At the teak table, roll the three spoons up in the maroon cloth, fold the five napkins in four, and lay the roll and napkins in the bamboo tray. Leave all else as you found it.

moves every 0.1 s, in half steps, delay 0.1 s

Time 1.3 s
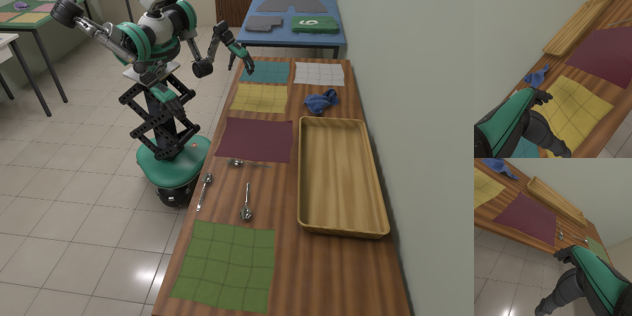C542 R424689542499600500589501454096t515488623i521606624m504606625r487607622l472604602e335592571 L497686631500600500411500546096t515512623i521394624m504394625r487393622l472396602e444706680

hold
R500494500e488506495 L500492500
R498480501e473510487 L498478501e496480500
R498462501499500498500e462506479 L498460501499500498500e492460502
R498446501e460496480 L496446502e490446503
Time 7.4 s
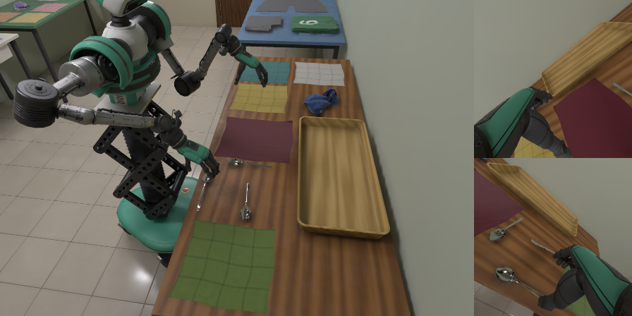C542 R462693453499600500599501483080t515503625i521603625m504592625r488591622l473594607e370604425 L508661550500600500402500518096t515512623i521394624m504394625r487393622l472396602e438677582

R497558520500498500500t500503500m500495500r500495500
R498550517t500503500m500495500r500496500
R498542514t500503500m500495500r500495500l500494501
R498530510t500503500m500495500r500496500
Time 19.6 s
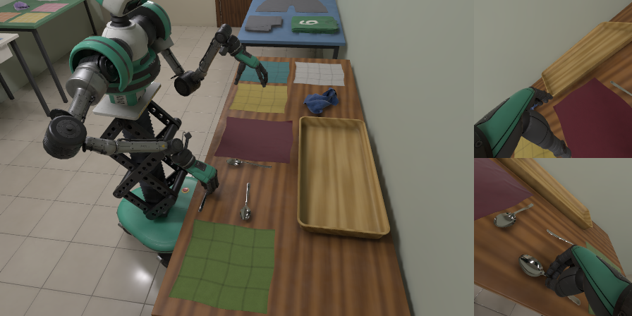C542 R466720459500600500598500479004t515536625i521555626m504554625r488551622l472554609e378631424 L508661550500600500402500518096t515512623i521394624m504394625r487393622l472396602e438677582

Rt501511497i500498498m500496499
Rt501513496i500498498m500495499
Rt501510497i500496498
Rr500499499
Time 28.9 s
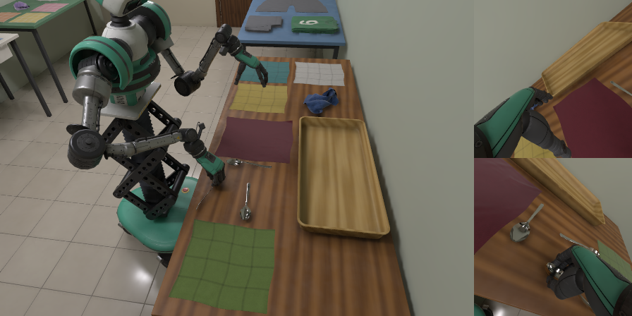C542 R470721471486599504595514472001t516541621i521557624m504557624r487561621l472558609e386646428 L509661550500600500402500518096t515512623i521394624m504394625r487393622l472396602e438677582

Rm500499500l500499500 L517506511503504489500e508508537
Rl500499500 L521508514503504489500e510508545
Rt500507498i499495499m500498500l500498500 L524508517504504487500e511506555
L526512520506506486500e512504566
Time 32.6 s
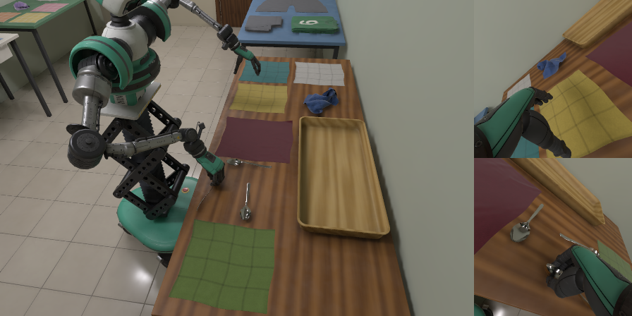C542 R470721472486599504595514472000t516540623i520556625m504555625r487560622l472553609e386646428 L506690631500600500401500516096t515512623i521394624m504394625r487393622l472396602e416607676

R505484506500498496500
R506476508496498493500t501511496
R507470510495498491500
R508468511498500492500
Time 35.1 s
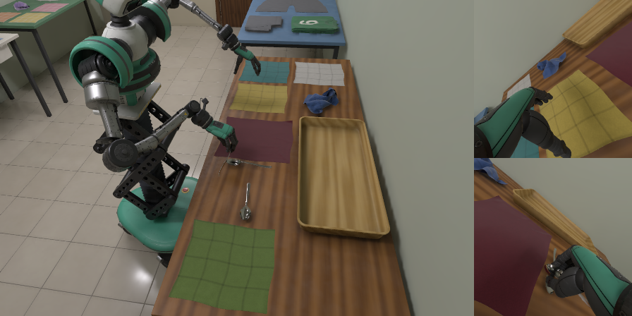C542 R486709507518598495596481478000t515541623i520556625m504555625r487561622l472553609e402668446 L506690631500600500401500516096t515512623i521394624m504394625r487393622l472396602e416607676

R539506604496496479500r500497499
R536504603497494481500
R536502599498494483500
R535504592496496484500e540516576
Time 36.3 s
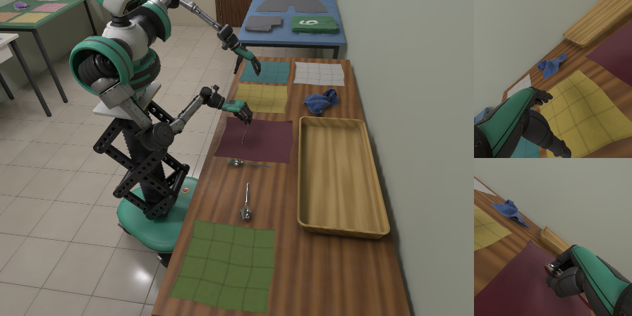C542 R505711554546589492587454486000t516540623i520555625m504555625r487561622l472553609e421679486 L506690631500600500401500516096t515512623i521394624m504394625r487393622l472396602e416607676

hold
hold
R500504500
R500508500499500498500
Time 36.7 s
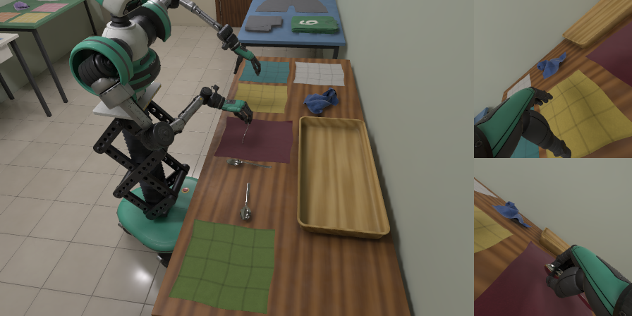C542 R505711555546588493587453486000t516541623i520555625m504555625r487560622l472553609e421679486 L506690631500600500401500516096t515512623i521394624m504394625r487393622l472396602e416607676

R502512504500500496500
R503516505500500496500
R503520505500500496500
R503522505499500494500
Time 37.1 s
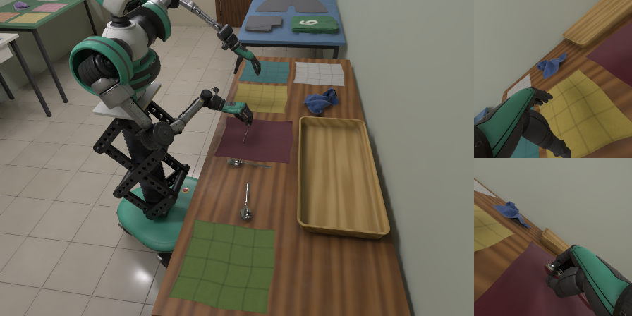C542 R506714555548587492586451486000t516541623i520555625m504555625r487560622l472553609e420679487 L506690631500600500401500516096t515512623i521394624m504394625r487393622l472396602e416607676

R503522505499500494500
R503520505500500496500
R502514504498500496500e505496506
R501510502
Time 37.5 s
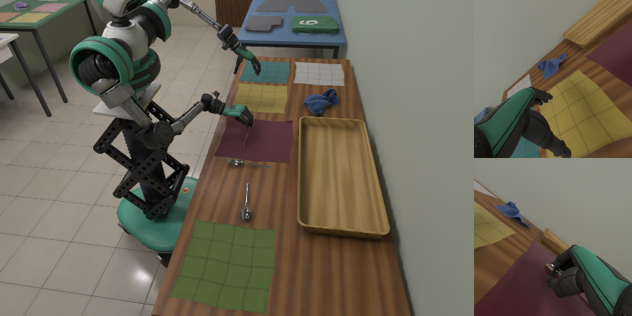C542 R506719556551585492584448486000t516541623i520555625m504555625r487560622l472553609e420680489 L506690631500600500401500516096t515512623i521394624m504394625r487393622l472396602e416607676

hold
hold
hold
Rt500509497i500494498r500499500
Rt500503499i500498499r500499500
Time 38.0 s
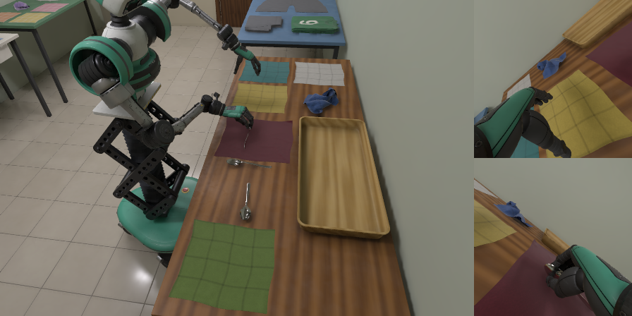C542 R506719557552585491584447487000t516541623i520555625m504555625r487560622l472553609e420679489 L506690631500600500401500516096t515512623i521394624m504394625r487393622l472396602e416607676

Rt500499500i500501500m500501500r500501500
R500498500t500499500i500502500m500502500r500502500l500502500
Rt500499500
Rl500502500
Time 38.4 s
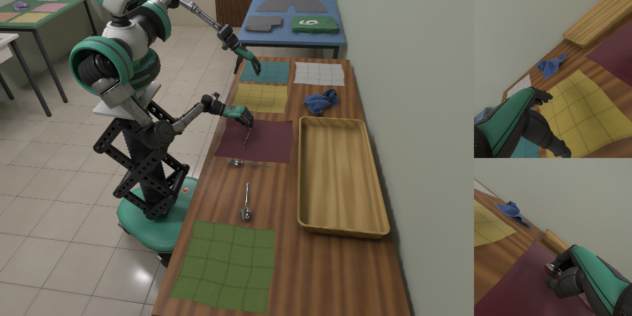C542 R506719556552585491584447487003t516539623i520557625m504556625r487562622l473554609e421679489 L506690631500600500401500516096t515512623i521394624m504394625r487393622l472396602e416607676

Rt500498500i500502500m500502500r500502500l500503500
Rt500497500i500503500m500503500l500503500
R498498501t500497499
Rt500498500m500503500l500503500
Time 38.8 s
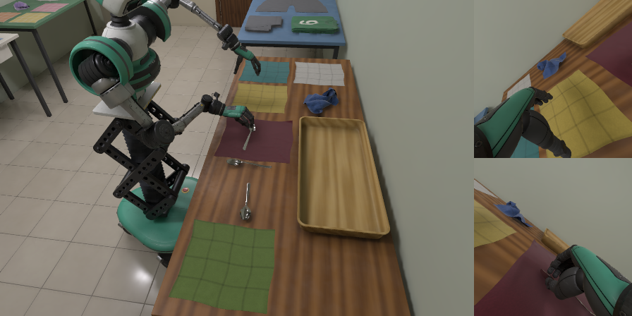C542 R506719557552585491584447487008t516536623i520560625m504559625r487564622l472557609e421679489 L506690631500600500401500516096t515512623i521394624m504394625r487393622l472396602e416607676

R500498500t500497501i500503500m500504500r500501499l500508500
R500498500t500495501i500504500m500505500r500502499
R500496500t500495501l500508500
Rt499494501i500505501m500505500r500503500l500506500
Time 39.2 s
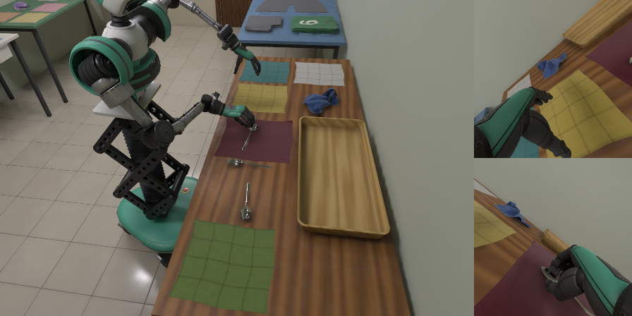C542 R506719557552585491584447487016t516532624i520563625m504564625r487565622l472564609e421679489 L506690631500600500401500516096t515512623i521394624m504394625r487393622l472396602e416607676

R500496500i500503500m500503500
R498496501t500494500i500505500m500505500r500505500l500505500
R497494499t500498500i500502500m500501500r500502500l500502500
R497492499501500502500t500494500i500506500m500505500r500505500l500506500
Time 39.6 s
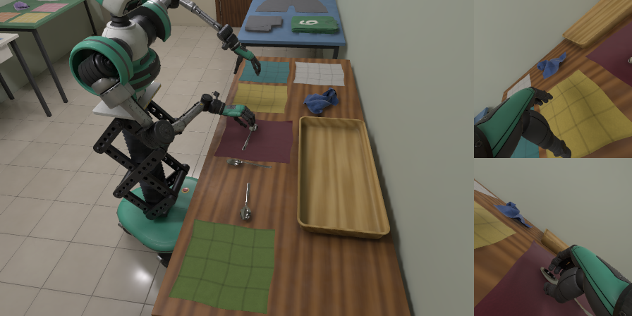C542 R506718557552585491584447487027t515526624i521568625m504569625r487569622l472571609e421679489 L506690631500600500401500516096t515512623i521394624m504394625r487393622l472396602e416607676

R497490499502500504500t500497500i500502500m500502500r500502500l500503500
R498490501501500506500t500493500i500506500m500507500r500506500l500507500
R500488500501500506500t500498500i500502500m500502500r500502500l500501500
R500486500501500506500t500493500i500507500m500506500r500507500l500506500
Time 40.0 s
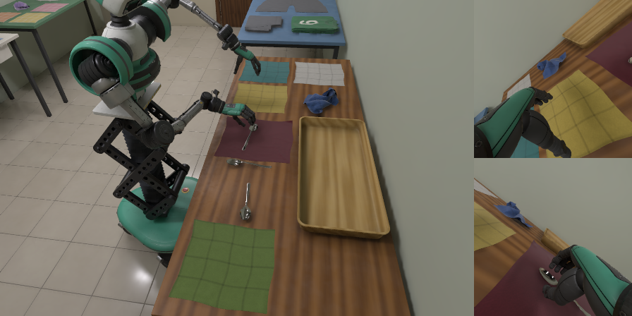C542 R506717557550586492585450486037t515521624i521573625m504573625r487574622l472576609e421679489 L506690631500600500401500516096t515512623i521394624m504394625r487393622l472396602e416607676

R499486498501500506500t500498500i500502500m500502500r500502500l500502500
R500486496500500509500t500495500i500504500m500505500r500505500l500505500
R502482490501500511500t500498500m500502500r500501500l500502500
R500478482503500514500t500497500i500503500m500503500r500503500l500503500
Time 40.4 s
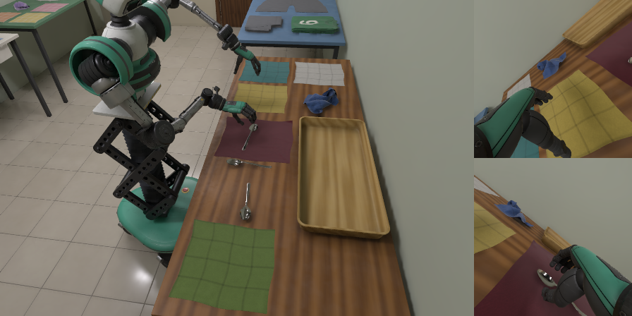C542 R505714556545589492588455486046t515517624i521577625m504578625r487578622l472580609e421679488 L506690631500600500401500516096t515512623i521394624m504394625r487393622l472396602e416607676

R499476476504500516500
R500474470503500519500t500498500
R501472468504500521500t500498500i500502500m500501500r500502500l500501500
R500472466504500521500r500501500
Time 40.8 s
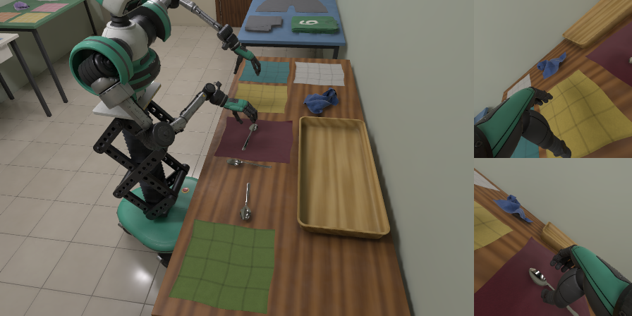C542 R505709552534594494593465485050t515514624i521579625m504580625r487580622l472582609e422678485 L506690631500600500401500516096t515512623i521394624m504394625r487393622l472396602e416607676

R500474466503500519500m500502500r500501500l500501500
R500476466502500517500r500501500e511488478
R499478471501500515500t500499500i500501500l501501500
R500484478502502512500
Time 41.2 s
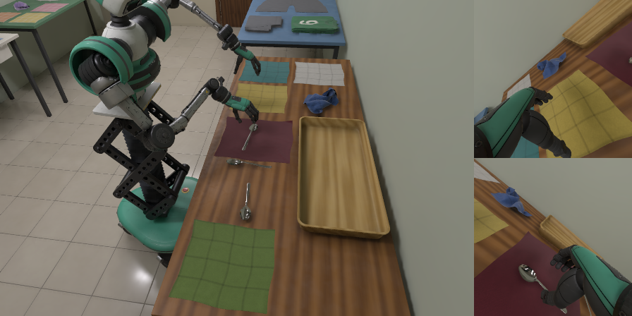C542 R505704545522597497596478485053t515513624i521581625m504581625r487581622l472583609e423676480 L506690631500600500401500516096t515512623i521394624m504394625r487393622l472396602e416607676

R500490487500500509500
R501496493500500504500
hold
hold
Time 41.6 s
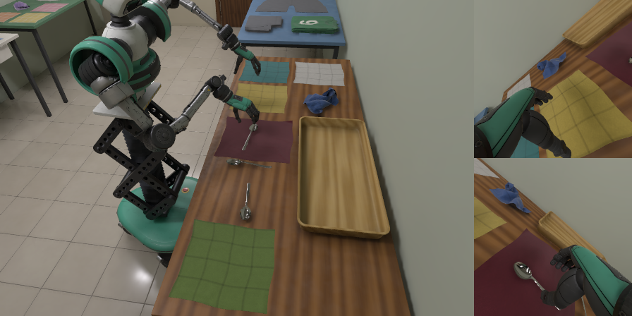C542 R504703542517599497597483484054t514512624i521582625m504582625r487582622l473584609e424675479 L506690631500600500401500516096t515512623i521394624m504394625r487393622l472396602e416607676

hold
Ri500499500m500499500
R498500496500496500500t501501500i501500500m501500500r500499500l500499500
R495500491500492500500t501505500i500498500m500499500
R494502485499488498500t500502500i500498500m500498500r500498500
R494502480499486498500t500504500l500499500
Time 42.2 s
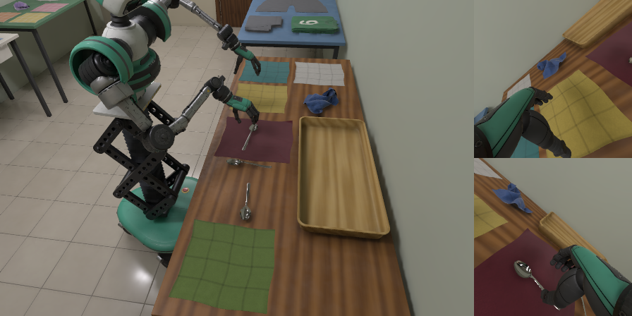C542 R504703541517598498598483488051t515515624i521581625m504581625r487581622l473583609e423675477 L506690631500600500401500516096t515512623i521394624m504394625r487393622l472396602e416607676

R493504479500482500500t499500500i500498500m500498500r500498500
R492504475502478499500t500503500l500498500
R490506472502474499500t500501500i500498500m500498500r500498500
R490508467501472497500t500504500i500498500l500498500
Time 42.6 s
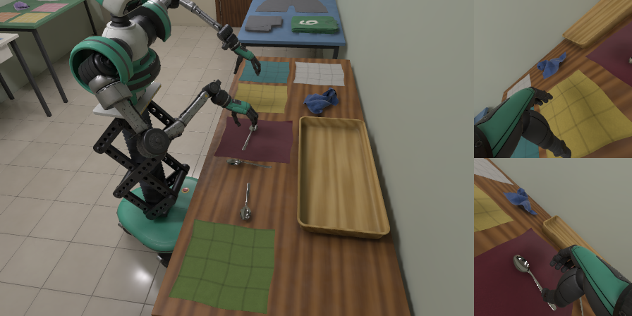C542 R503704537518598500598482501047t515517624i521578625m504579625r487579622l473581609e420674470 L506690631500600500401500516096t515512623i521394624m504394625r487393622l472396602e416607676

R489506465499470498500t501500500m500498500r500498500
R489508461500468500500t500503500i500498500l500498500
R489506461502466499500t500499500i501500500r500498500
R488508459502466499500t500504500i500498500m500499500l500498500e475460434
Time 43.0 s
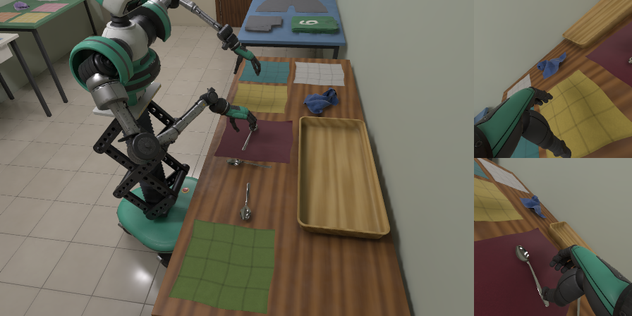C542 R500705530519598504596481522043t515519624i521576625m504577625r487577622l473579609e415671458 L506690631500600500401500516096t515512623i521394624m504394625r487393622l472396602e416607676

R487508457501464497500t499500500m500498500r500498500
R486510456502462499500t500504500m500499500
R485510454502460499500t500499500i500498500m500498500l500499500
R487508453502460499500i500499500r500499500l500498500
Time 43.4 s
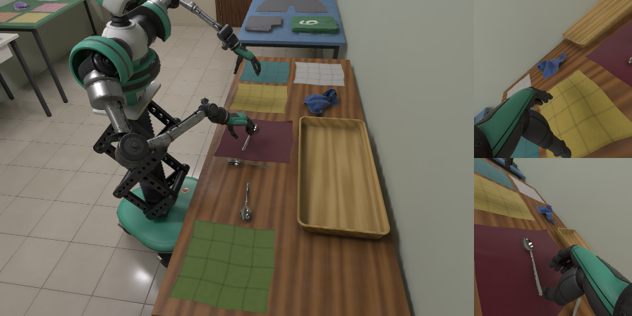C542 R498707522518598509587479546039t515521624i521575625m504575625r487575622l473578609e411662446 L506690631500600500401500516096t515512623i521394624m504394625r487393622l472396602e416607676

R487508453502462499500t500499500i500498500m500498500r500498500
R487510453502462499500t500505500m500499500l500498500
R487510453502462499500t500502500m500498500r500498500
R488510452502462499500t500504500i500498500l500499500
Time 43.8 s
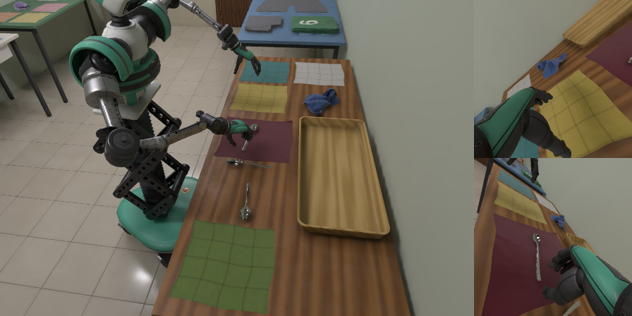C542 R495709513516598515571478567036t515522624i521573625m504574625r487573622l473576609e408652437 L506690631500600500401500516096t515512623i521394624m504394625r487393622l472396602e416607676

R488508455502462499500t500499500m500498500r500499500l500498500
R489508458502464499500r500499500
R489508461503464501500t499500500i500499500m500498500r500498500l500498500
R489508463503466501500t500505499i500498500m500499500
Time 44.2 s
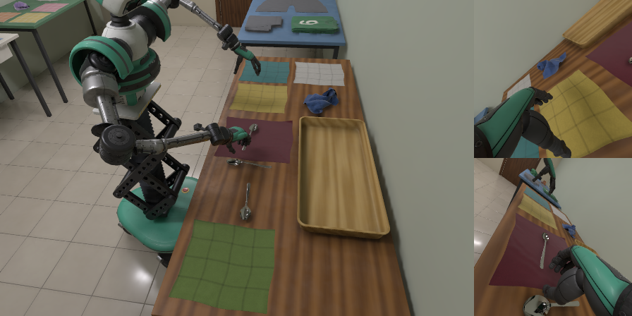C542 R492710505513597520552476582034t515522624i521571625m504571625r487572622l473574609e407646433 L506690631500600500401500516096t515512623i521394624m504394625r487393622l472396602e416607676

R489508465502468499500t500502500m500498500r500498500l500498500
R490506469500470500500t501504500i500498500m500499500
R490506472500472500500t500500501m500498500r500499500
R492504475500476500500t500503500i500498500m500499500r500499500l500499500
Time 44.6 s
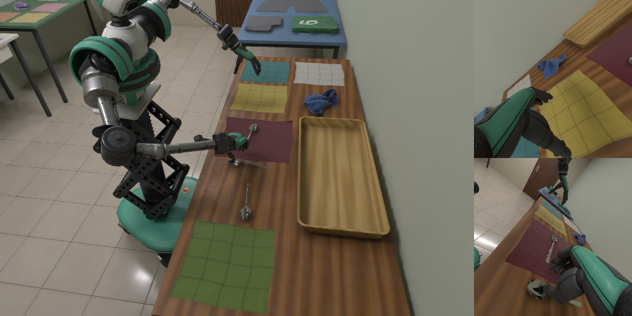C542 R490711498509597523532475591028t515526624i521569625m504570625r487570622l473572609e407648434 L506690631500600500401500516096t515512623i521394624m504394625r487393622l472396602e416607676

R492506475501480502500t499500500i500499500m500498500r500498500l500498500
R494504480501482502500t500500499
R496504484502486499500t500500499i500499500m500498500r500498500l500498500
R497502490500490500500t500501500
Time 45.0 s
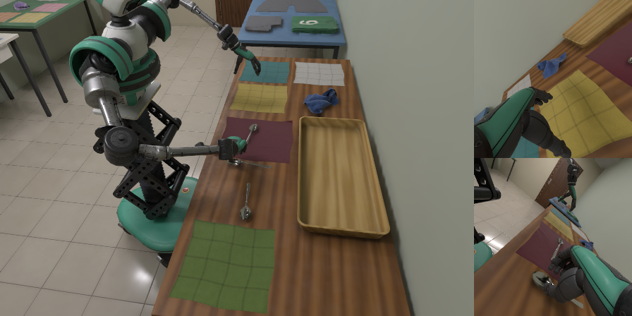C542 R489712493505597525519474595026t515526624i521568625m504568625r487568622l472570609e408649435 L506690631500600500401500516096t515512623i521394624m504394625r487393622l472396602e416607676

R498500492500494500500
R498500496
hold
hold
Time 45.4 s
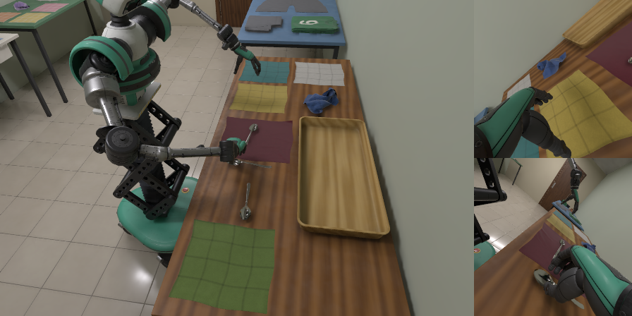C542 R488713492505597526516474595024t515527624i521567625m504567625r487567622l472569609e409650436 L506690631500600500401500516096t515512623i521394624m504394625r487393622l472396602e416607676

Rt500499500
hold
R500500500
R500504500
R499508503
R499514503
R496518502
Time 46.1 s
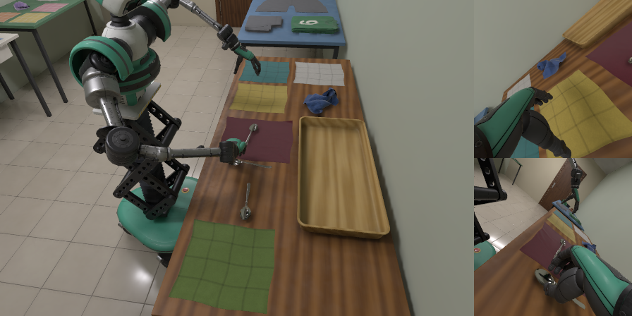C542 R488714492505597526516474595025t515526624i521567625m504567625r487567622l472569609e409650436 L506690631500600500401500516096t515512623i521394624m504394625r487393622l472396602e416607676

R496522502e506502503
R497522504e506502503
R499520503
R498518501
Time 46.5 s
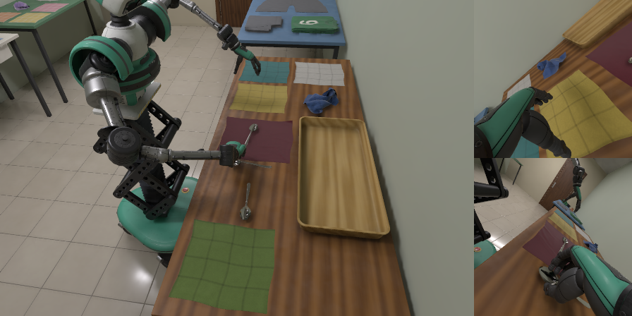C542 R488718493505597526516474595025t515526624i521567625m504567625r487567622l472569609e410651437 L506690631500600500401500516096t515512623i521394624m504394625r487393622l472396602e416607676

R498512501
R498506501
hold
hold
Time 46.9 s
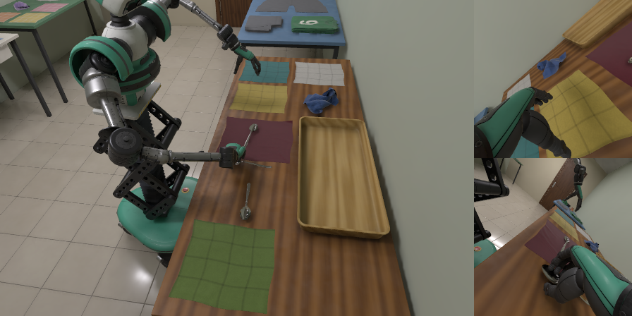C542 R487720493505597526516474595025t515527624i521567625m504567625r487567622l472569609e410652438 L506690631500600500401500516096t515512623i521394624m504394625r487393622l472396602e416607676

R500502500
Rt501500500
Rt501505500i500496500m500495500l500495500
hold
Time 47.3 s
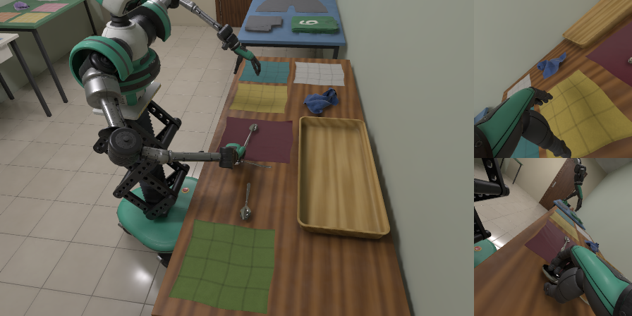C542 R487720493505597526516474595025t515527624i521567625m504567625r487568622l472569609e410652438 L506690631500600500401500516096t515512623i521394624m504394625r487393622l472396602e416607676

Rt500504500i500495500m500495500l500495500
Rt500504500i500495500m500495500l500494500
Ri500495500m500495500l500494500
Rt500504500i500495500m500495500l500494500
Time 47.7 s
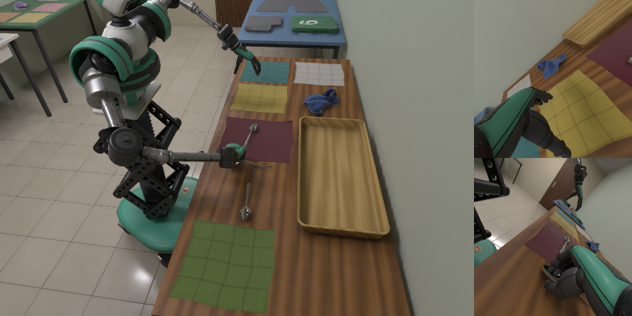C542 R487720493505597526516474595013t515532624i521561625m504560625r487568622l472562609e410652438 L506690631500600500401500516096t515512623i521394624m504394625r487393622l472396602e416607676

Rt500504500i500495500m500495500l500494500
Rt500504500i500495500m500495500l500494500
Rt500502500i500495500m500495500
Rt499500500i500496500m500499500l501497500
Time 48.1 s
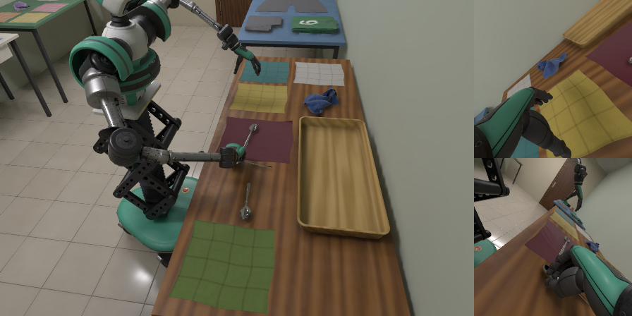C542 R487720493505597526516474595004t515536625i521555626m504555626r487567622l472555610e410652438 L506690631500600500401500516096t515512623i521394624m504394625r487393622l472396602e416607676

Rt500506498i500498499m500498499r500499500l501497500
Rt500508497i500498498m500498498
Rt501509497i500497498m500497498l500498500
Rr500499500l500498500
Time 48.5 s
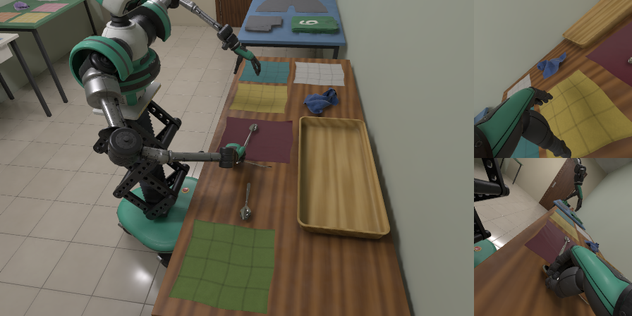C542 R487720493505596526516474595002t515537624i521553625m504554625r487567622l473551610e410652438 L506690631500600500401500516096t515512623i521394624m504394625r487393622l472396602e416607676

Rt500507498
hold
Rr500499500
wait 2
R500498500
R501492502
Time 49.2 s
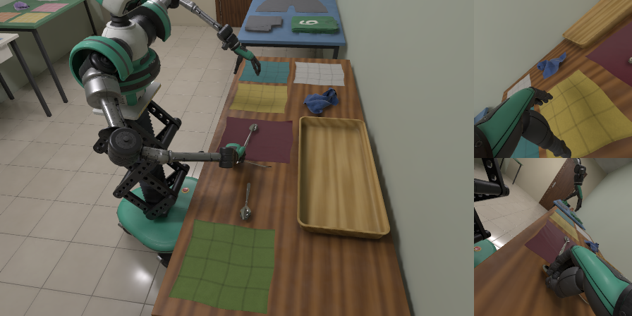C542 R487720493505596526516474595001t515538624i521553625m504554625r487565622l473550610e410652438 L506690631500600500401500516096t515512623i521394624m504394625r487393622l472396602e416607676

R502486504500502500500
R503480505500504500500t500507498i499495499r500499500
R501476506500504500500t501508498i499494498
R502472508502504499500m501497500
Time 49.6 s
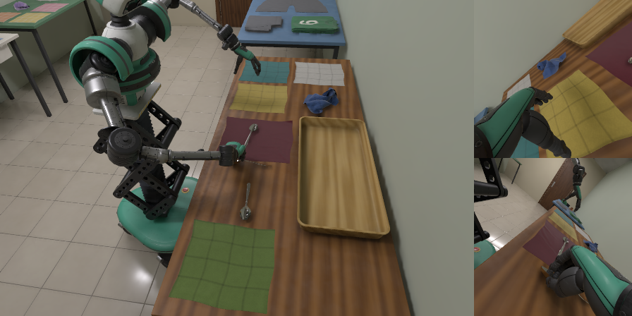C542 R488718494505597526517474595000t515539624i521553625m504553625r487565622l473550610e410651437 L506690631500600500401500516096t515512623i521394624m504394625r487393622l472396602e416607676

R503474510502506499500r500499500
R506476511503508501500m500497499
R505482509503508501500
R504486512502508499500
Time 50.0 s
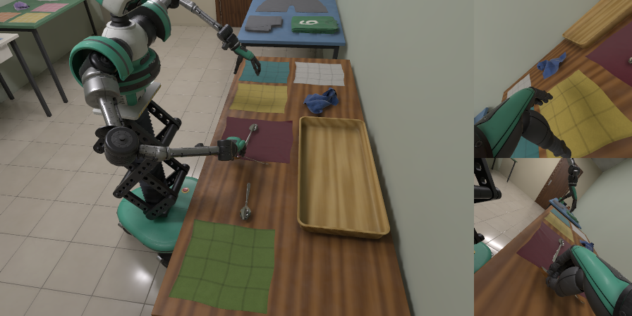C542 R488713495506596526521473594000t515539624i521552625m504553626r487564622l473550610e408650436 L506690631500600500401500516096t515512623i521394624m504394625r487393622l472396602e416607676

R503492514502508499500
R504494516502510499500
R506498520502514499500r500499500
R508498523504518498500
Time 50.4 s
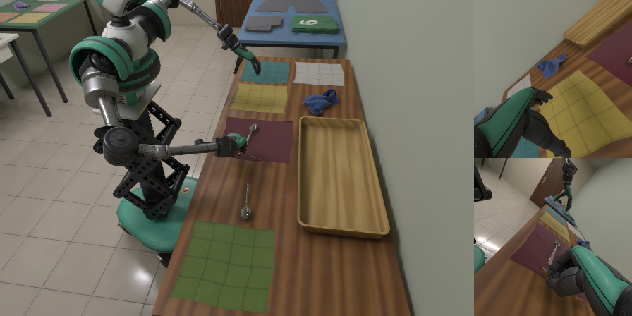C542 R489711498508596527526472592000t515539624i521552625m504553625r487563622l473550610e408649435 L506690631500600500401500516096t515512623i521394624m504394625r487393622l472396602e416607676

R509498529504520498500
R510496531504522498500
R511498535504526498500
R512500536505528497500
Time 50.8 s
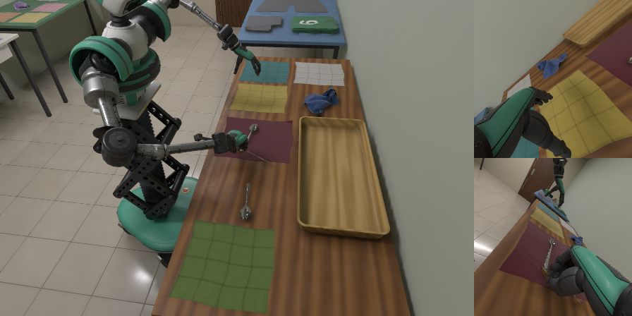C542 R491711504512595528538470587000t515539624i521552625m504553625r487562622l473550610e407650435 L506690631500600500401500516096t515512623i521394624m504394625r487393622l472396602e416607676

R513498543504530495500t501509497r500499500e505492497
R512498544504532495500t501510496i500494497m501497498
R513496543504532495500t501512496i500493497m501496498r500498500
R511498542505528497500
